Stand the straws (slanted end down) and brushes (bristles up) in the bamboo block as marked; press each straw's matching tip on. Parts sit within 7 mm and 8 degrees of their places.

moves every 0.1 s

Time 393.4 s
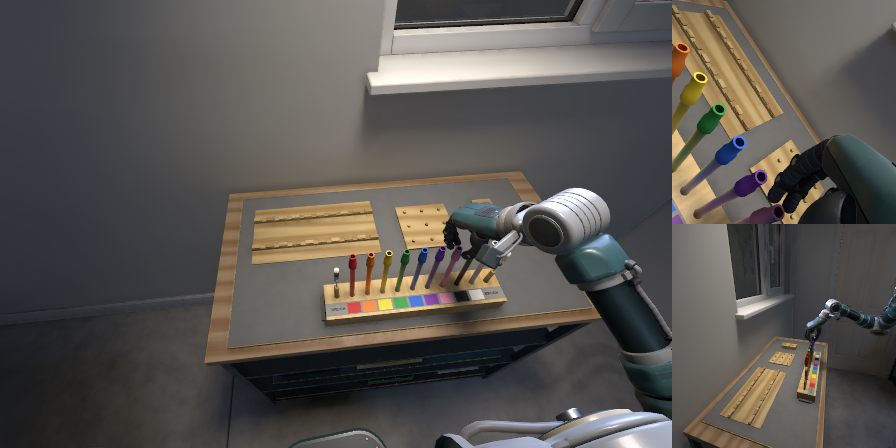C553 R564621332505600504451499587016t515531624i524562626m506562625r490540564l479539557e608602241 E490552

R498499497498494502500r500500502l500500502
R498498497498493502500
R499498497499494502500r500500502
R499498498499496501500
R498499498499498500500
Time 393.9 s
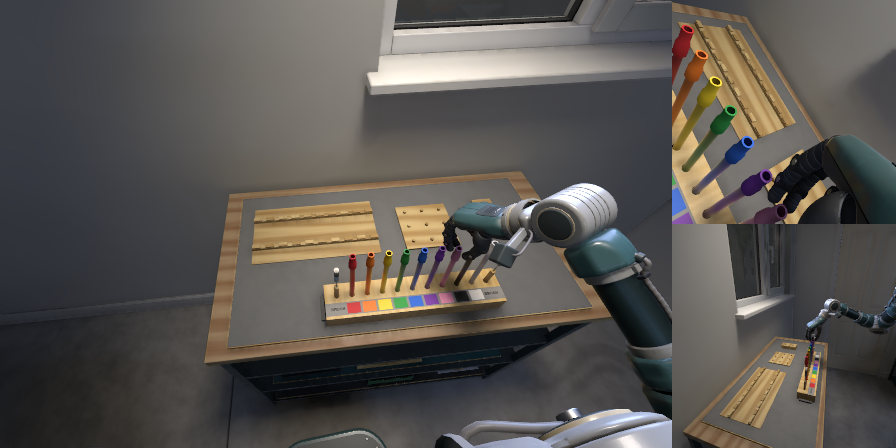C553 R564620331503600502443500582016t515531624i524562626m506562625r490540566l478539559e610600242 E490552

hold
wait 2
Rt500504500i500494499m500496500
hold
Rt500504500i500494500m500496500
Rt500504500i500496500m500495500
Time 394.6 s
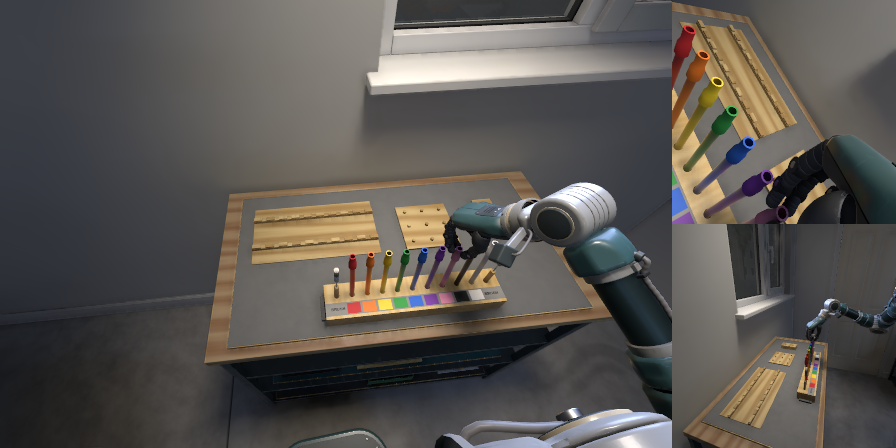C553 R563620331503600502443500582008t515535624i524557625m506558625r490540566l478539559e610600242 E490552

Rt500502500i500495500
Rt500501500i499499500m500500499
Rt501506498i499498499m500499499r500500499
Rt501511496i499497498m500497498r500500497l501501498
Ri499495498m500496498
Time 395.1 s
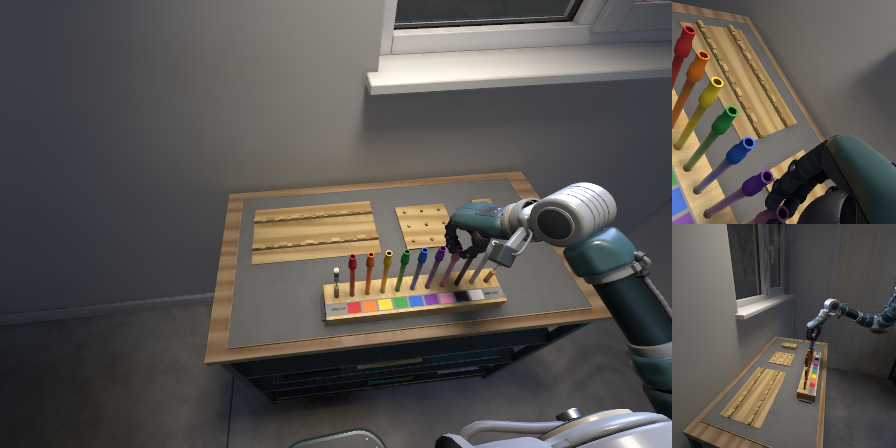C553 R563620331503600502443500582005t515536624i524556625m506557625r490540565l479539559e610600242 E490552

Rt500507498i499496499r500500497l501501497
Rr500500497
Rl500500498
Rr500500497l500500498
hold
Rr500500497l500501498
hold
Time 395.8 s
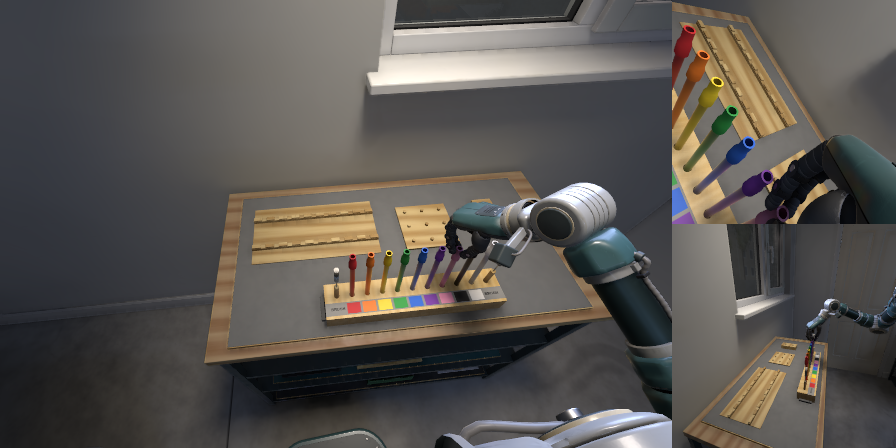C553 R563620331503600502443500582005t515536624i524555626m507557625r491540559l479541553e610600242 E490552

Rr499501498l500501498
hold
hold
R501498501501502499500r500501499l500501499
R502497502501503499500
R502498501501503499500
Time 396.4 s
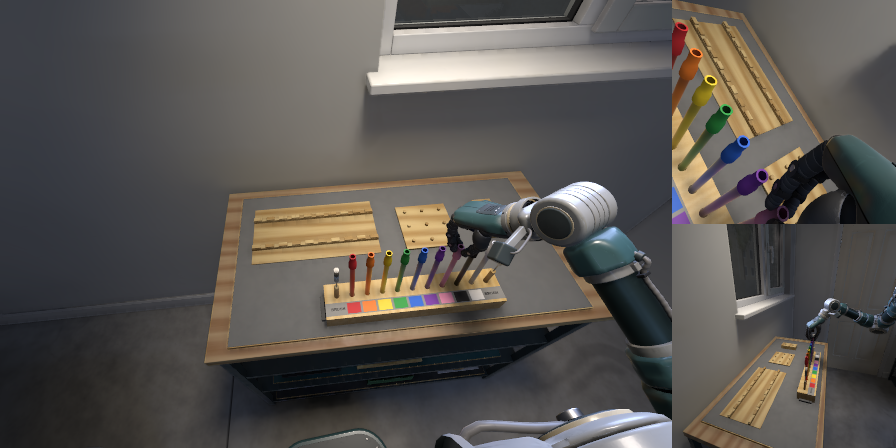C553 R564620332504600502445500584005t515536624i524555626m507557625r490541557l478542551e610600243 E490552

R501499500501502499500r500501499
R499501500
R498502500
R499502499
hold
